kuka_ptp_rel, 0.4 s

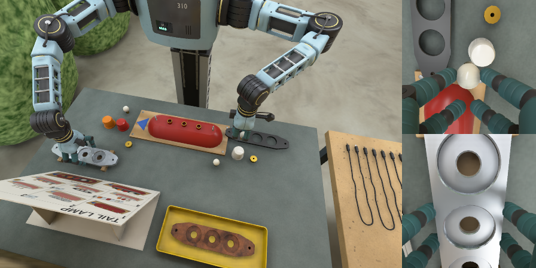R joints 85 31 -109 56 -81 70 24, 592 -263 852, 0 0 -100, -100 -1 0, 60, tips 18 -38 131, 19 39 131, -19 39 131, -19 -38 131. L joints 103 74 -110 116 -90 82 45, 419 318 950, 0 0 -100, 100 8 0, 21, tips 19 18 132, 19 -19 132, -19 -11 130, -19 9 130. Torso joints 715. Base. Camera 834 261 1570, -52 -11 -85, -23 97 1

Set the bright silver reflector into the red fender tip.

R: PTP_REL {A1 8.29, A2 3.06, A3 -1.05, A4 17.14, A5 -0.68, A6 3.06, A7 12.75}
R: GRIP(45.5)
L: PTP_REL {A1 1.56, A2 -0.09, A3 -1.43, A4 0.01, A5 0.43, A6 -0.13, A7 -0.06}
L: GRIP(5.7)
SET_torso({t1 -1.7})
